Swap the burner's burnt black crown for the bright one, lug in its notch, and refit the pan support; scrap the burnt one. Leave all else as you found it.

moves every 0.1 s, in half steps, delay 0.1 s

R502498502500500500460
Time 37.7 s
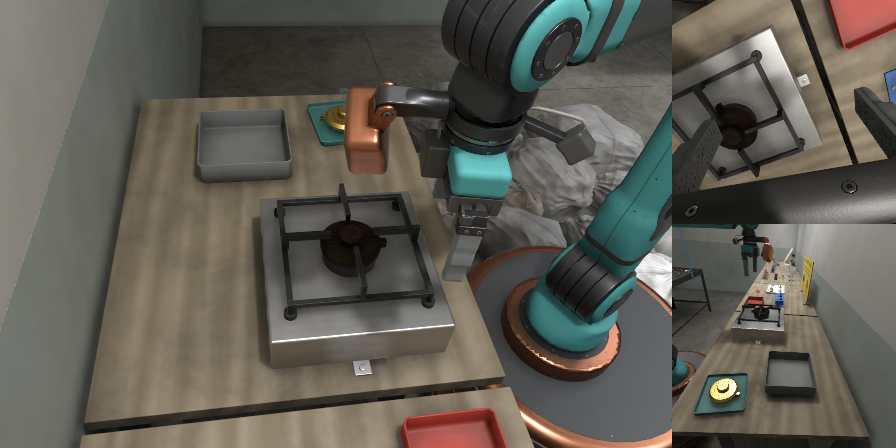C546 R539601350500600500496500400110

R498500510500498500460
R493504524500496500460
R482514553500490500460
R473526581500482500469
R464540605500476500500
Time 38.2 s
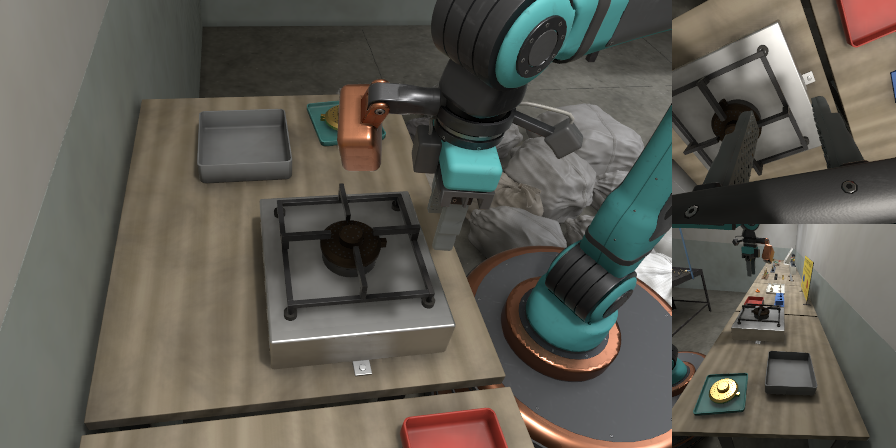C546 R537602355500600500499500400036

R459552616500470500500
R459564612500474502500
R463576603500480502500
R474576579
R484566550
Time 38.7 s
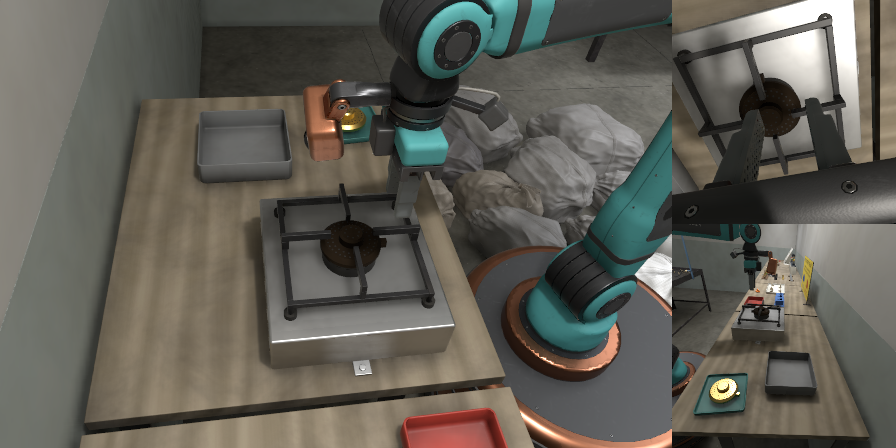C546 R528615376500600499516499401035

R492546525
hold
hold
hold
hold
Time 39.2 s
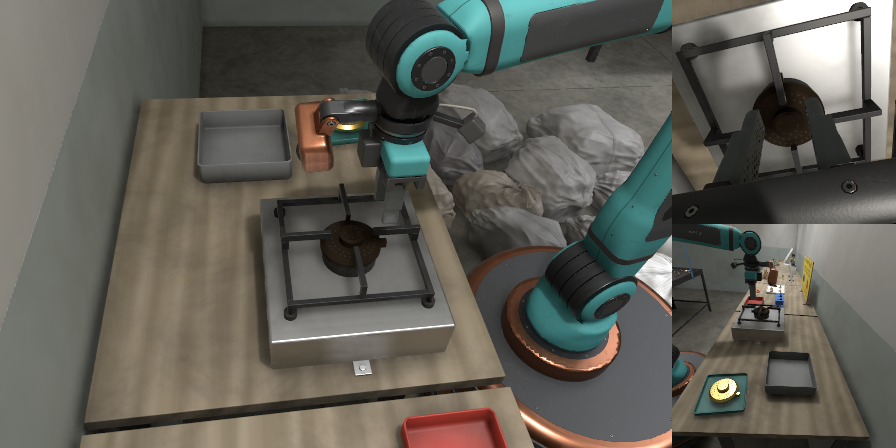C546 R527623381500600500517500401035

hold
hold
R504496501
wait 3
R502500502
R502512502
R501530504500502500500
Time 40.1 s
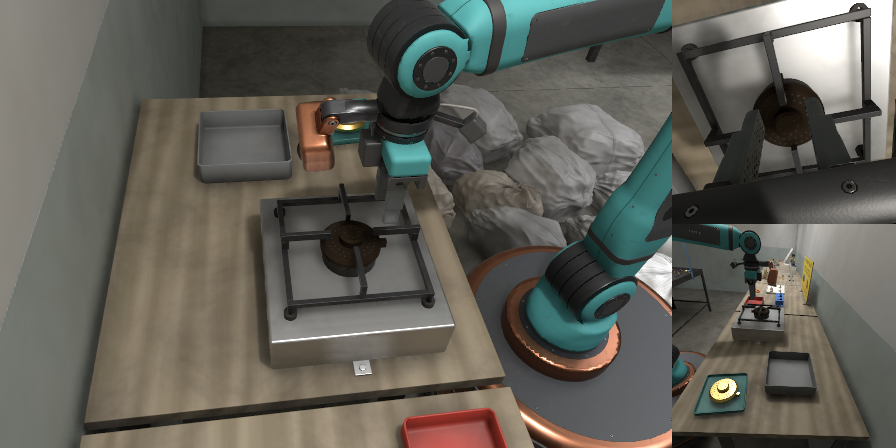C546 R527623381500600500517500401035

R501552506
R499568506500504500500
R501564506
R502548502
R502526502
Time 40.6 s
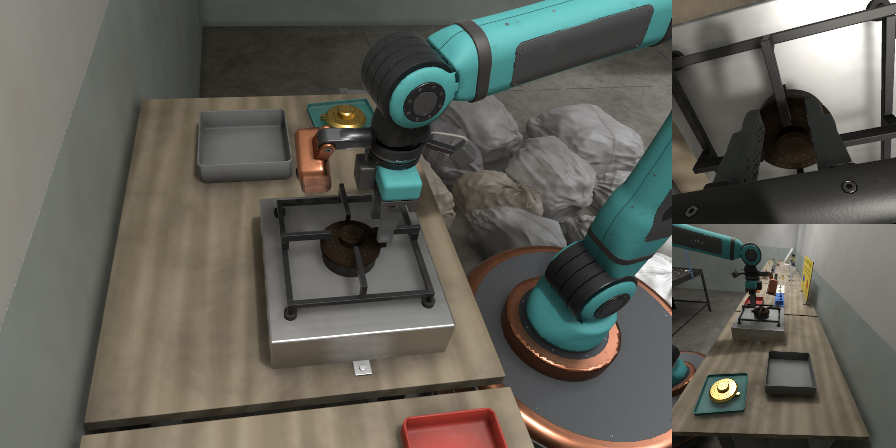C546 R526635382500600500515500401035

hold
hold
R502498500500500500465
hold
hold
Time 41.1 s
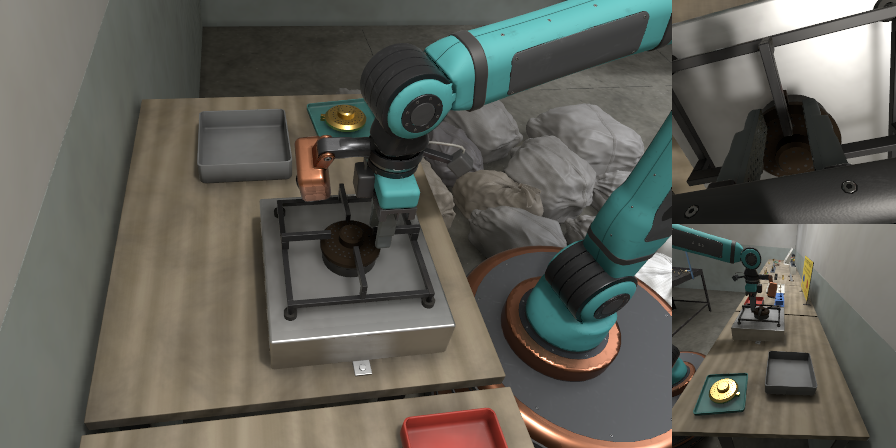C546 R526636382500600500515500401010

hold
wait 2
R502488500
R502478500
R502464500
R498452502
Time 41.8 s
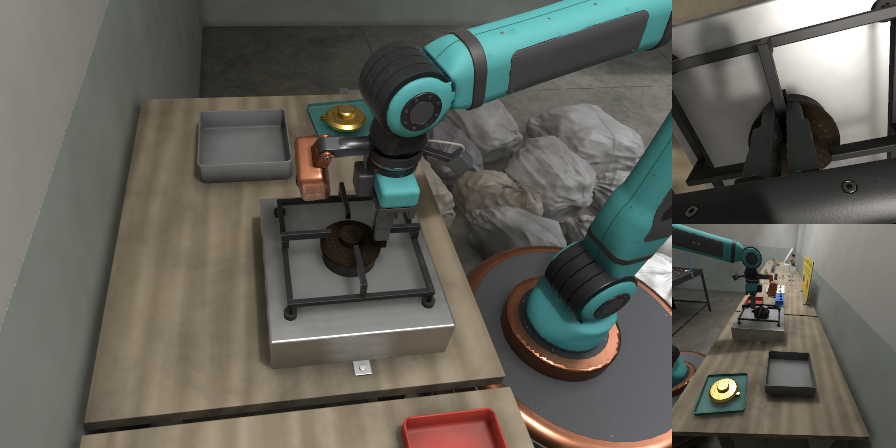C546 R526635382501600500515500401006

R480444499
R456444495
R421456488
R393468483
R376478480
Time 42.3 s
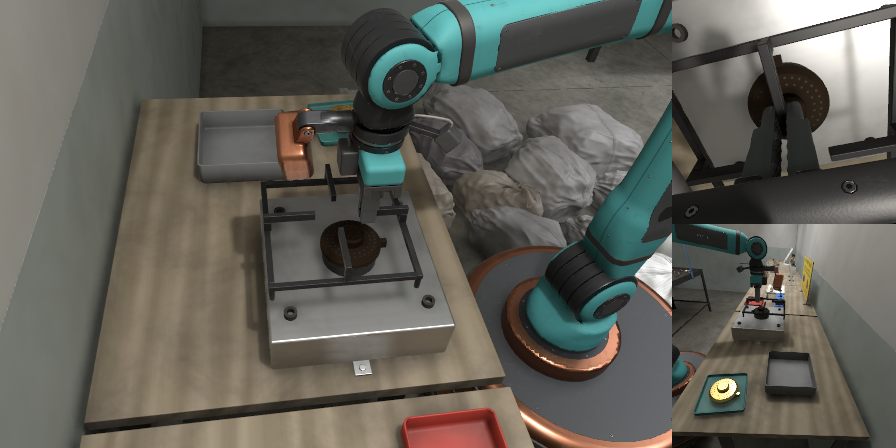C546 R518626381501600500515500401006

R368484479
R367488481
R367494481
R369506481
R371520482
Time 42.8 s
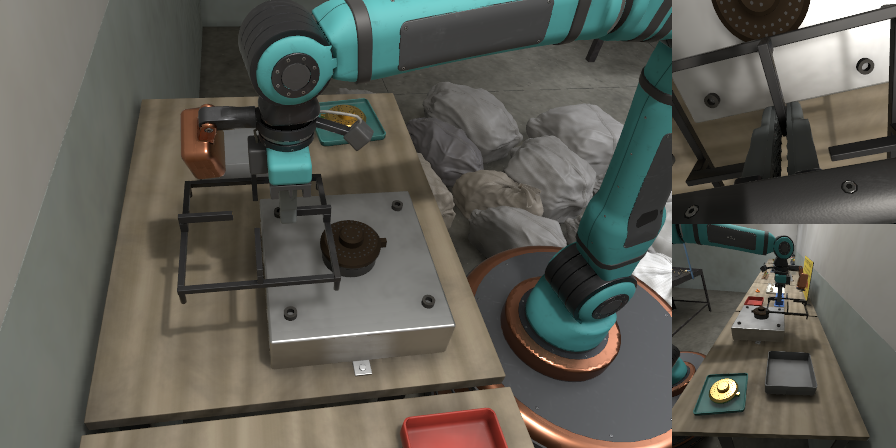C546 R491624376501600500515500401006

R379544483
R393566485
R419588489
R444598493
R470586497
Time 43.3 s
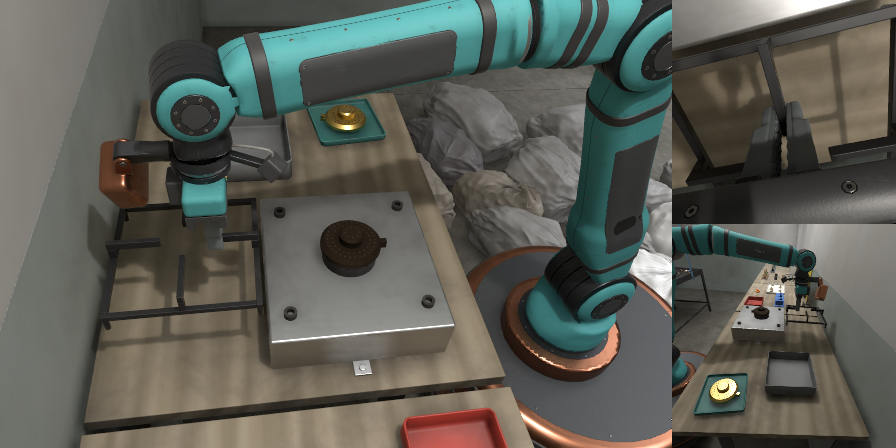C546 R468637373501600500515500401006

R488564500
R498534502
hold
hold
hold
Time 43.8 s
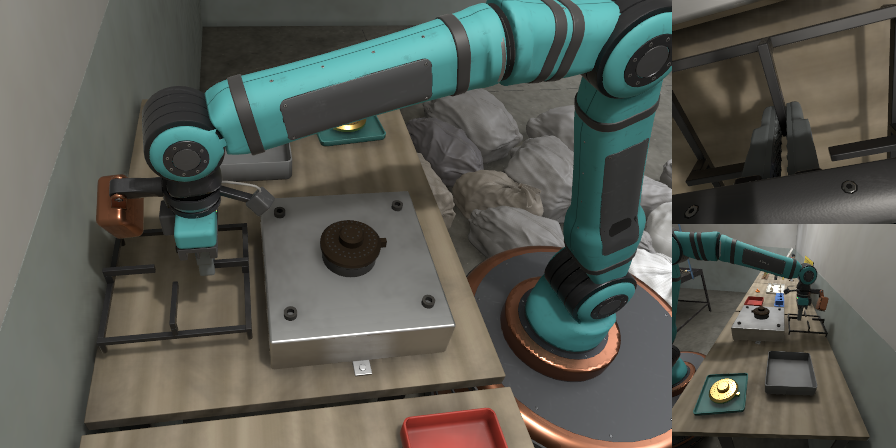C546 R466648372501600500515500401006

hold
R500500500499500504500
R500506500
R500514500
R502518502
R502520502
R502516502
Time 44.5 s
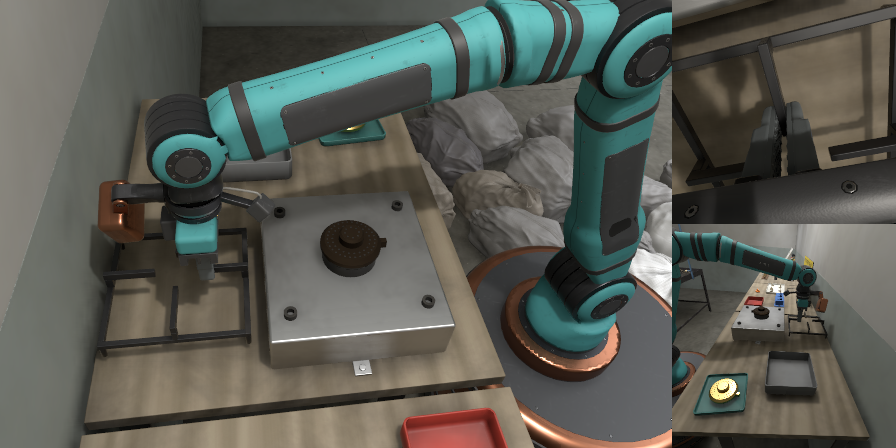C546 R465651372500600500515500401006

R502508502
hold
hold
hold
hold
R502498500500500502529
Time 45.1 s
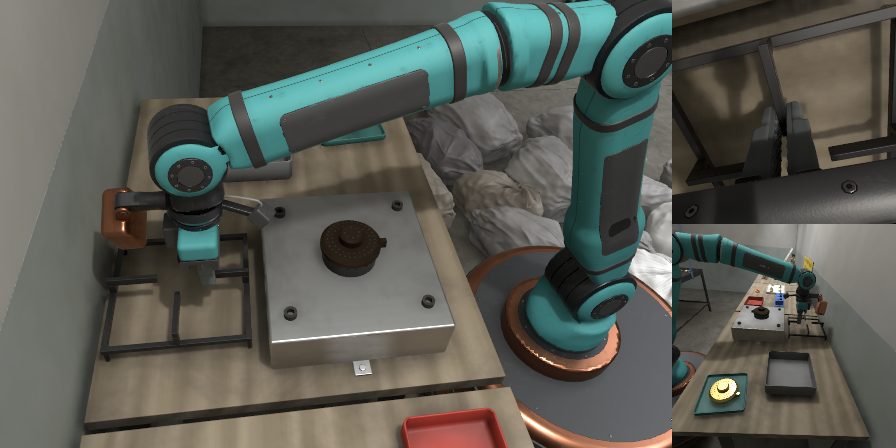C546 R466654372500600500515500401006

hold
hold
hold
R504492503
R508476503500498500500
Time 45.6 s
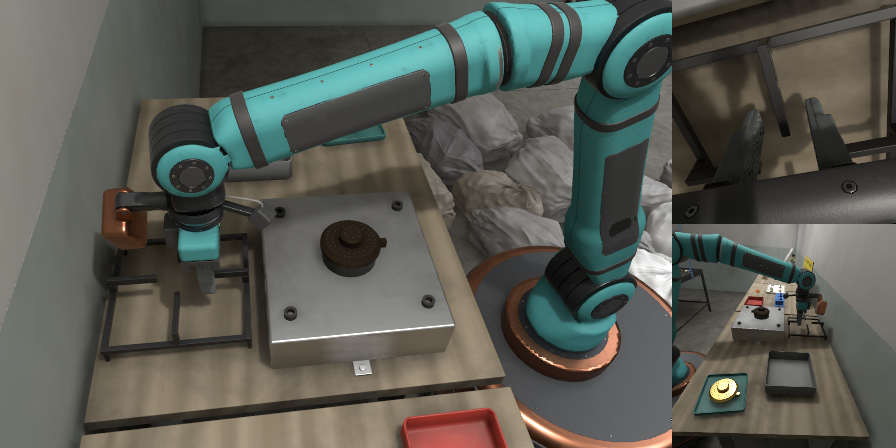C546 R466654372499600500515500401035

R525456506500496500500
R551434510500492500500
R581424515500488500500
R604424520500482500500
R618432522500478500526
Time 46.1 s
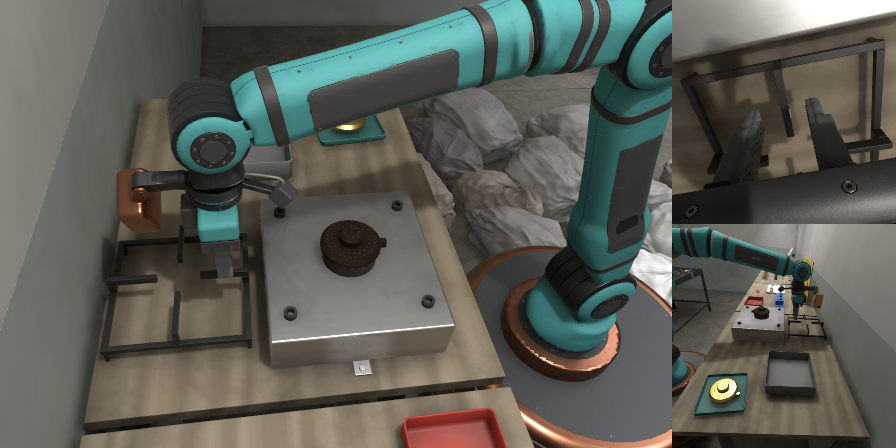C546 R474644374499600500520500402035

R626440523500478500500
R630446522500480500500
R633452523500480500500
R631456522500484500500
R628460523501488498500
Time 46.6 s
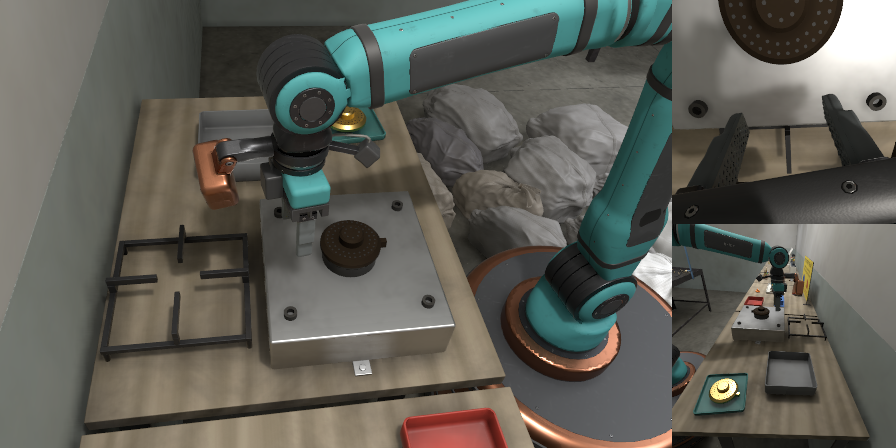C546 R500633378499600500534500406061

R612464520
R586472516
R556482512
R530490506
hold
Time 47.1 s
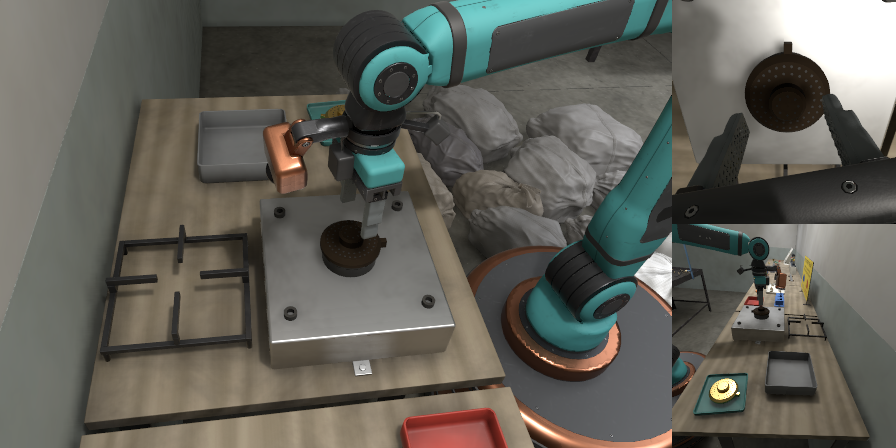C546 R518627381499600500538501407061

hold
hold
R496508498
R491520496
R487538495498498499500
R487548495
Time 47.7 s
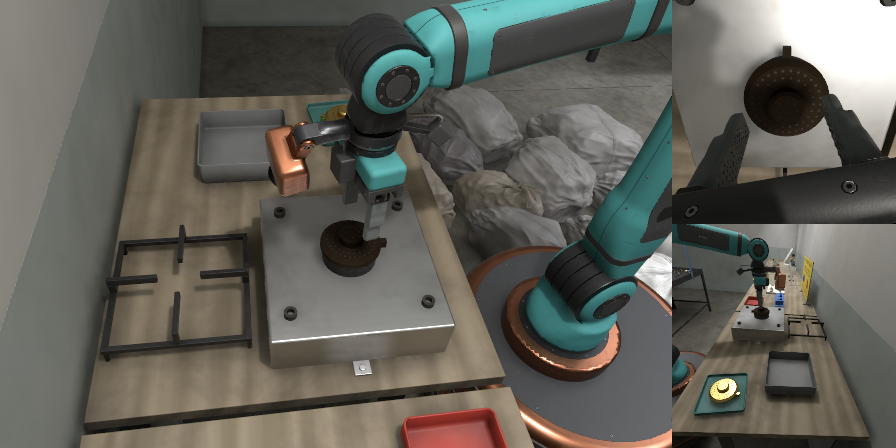C546 R518629381500600500538500407061

R491546496
R496534498
R500520500
hold
hold
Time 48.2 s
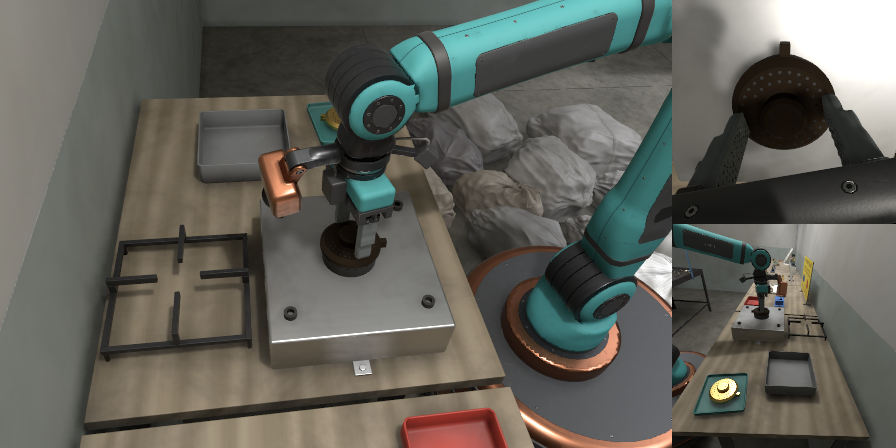C546 R516637380500600500539500408061

R502498501500502500460
R502496501500502500460
R502496501500500500460
R502498501499500502462
hold
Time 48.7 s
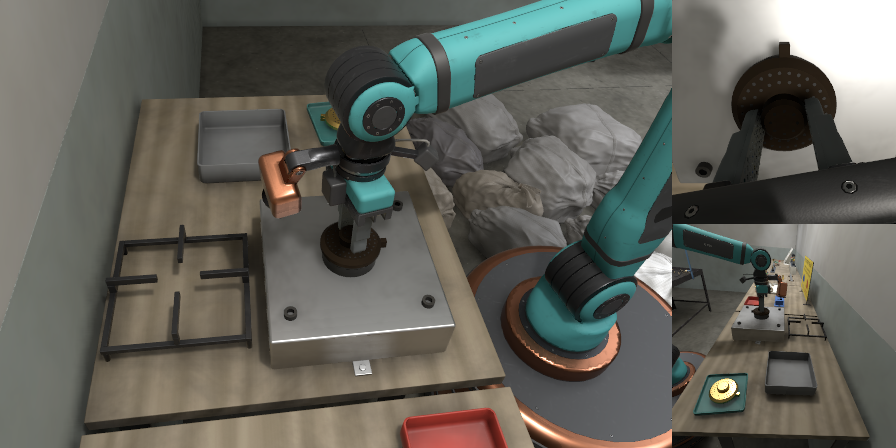C546 R516637380500600500538500408035

hold
R502498501500500500500
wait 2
R502488501
R502478501
R502462501
R500452506
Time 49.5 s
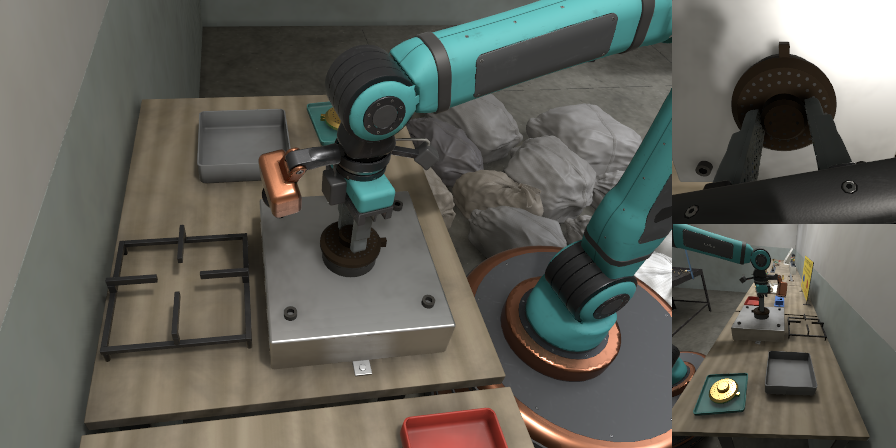C546 R516636380500600500538500408035

R487454527
R469466554500498500500
R450484585500496500500
R437498606500492500500
R429508618500490500500
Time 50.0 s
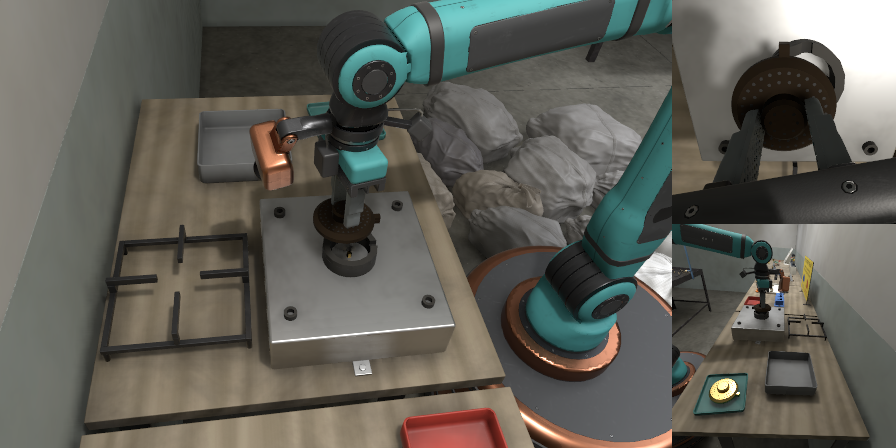C546 R512629387500600499539499408035

R428512621500488500500
R427514623501490503500
R427514622501490503500
R426514624502490501500
R426514624500490500500
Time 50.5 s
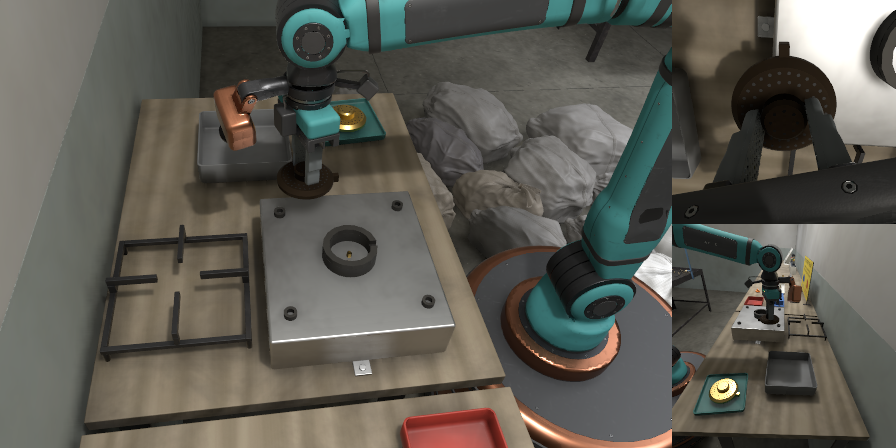C546 R497632411500600499545499411035

R426516624500490500500
R427516622500490500500
R427518622502490501500
R425520621502490501500
R426524619
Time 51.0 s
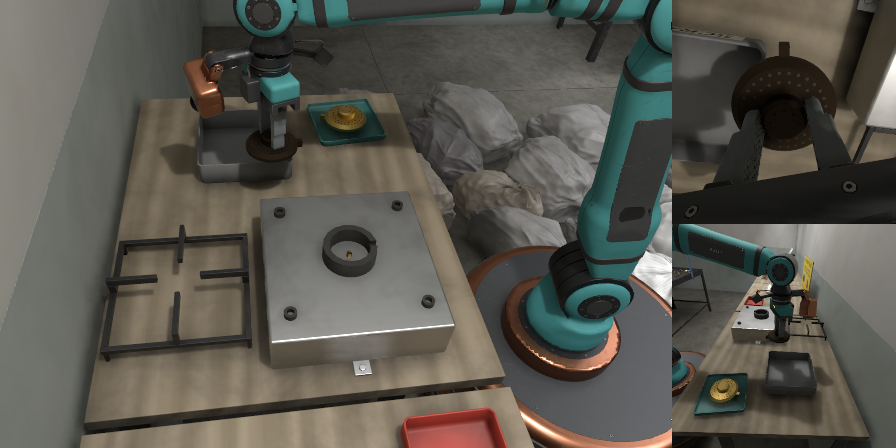C546 R480636438500600498552499415035

R432526611
R446526589
R463524562
R481516533
hold
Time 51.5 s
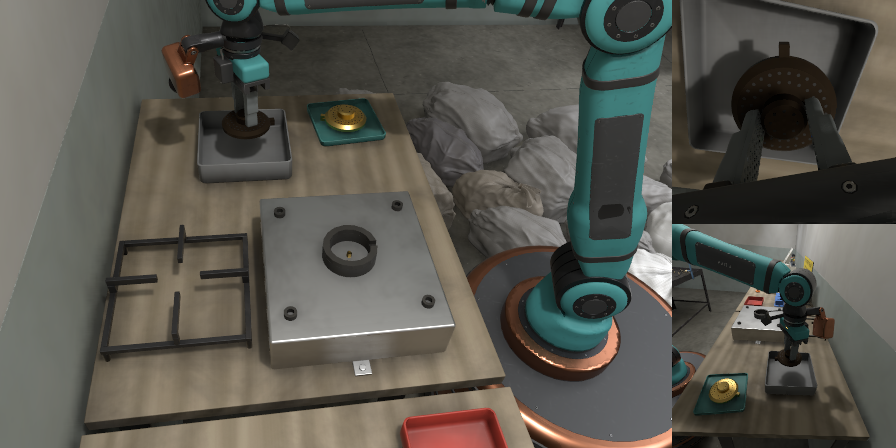C546 R469642456500600499554499416035

hold
hold
R502512501
R500530504
R500556504
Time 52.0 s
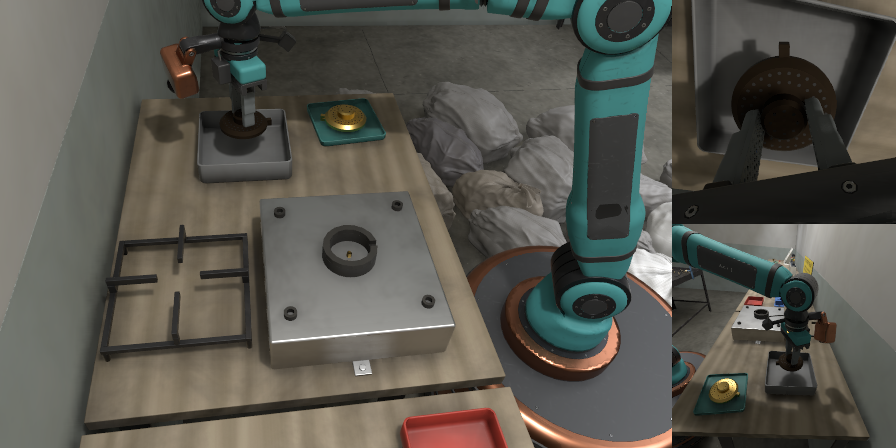C546 R468644458500600499554499416035

R501568503
R503564499
R503546499
R503524499
hold
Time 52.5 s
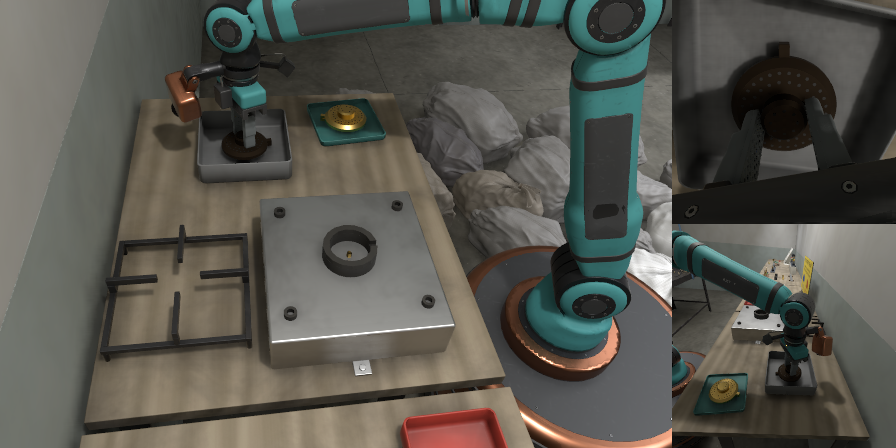C546 R467657459500600499554499416035

hold
hold
R501498498502500501527
hold
hold
hold
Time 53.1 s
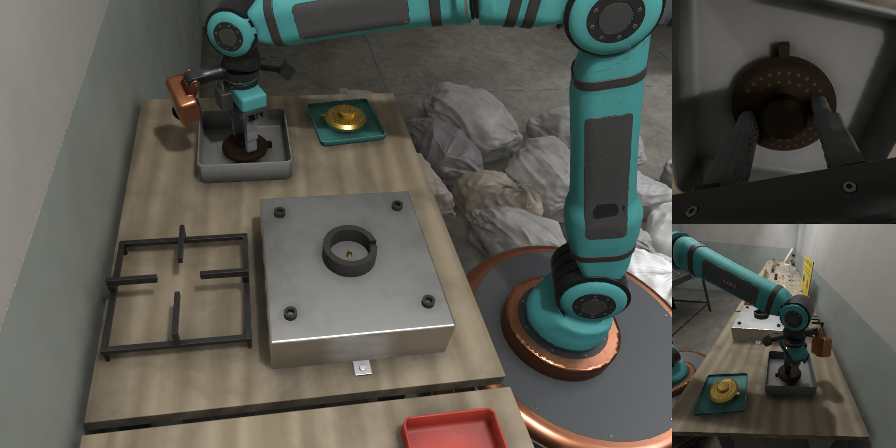C546 R468657459500600500554500416056

R503494499500498500500
R504480500500496500500
R511462505500492500500
R533440519500484500500
R560426536500478500500
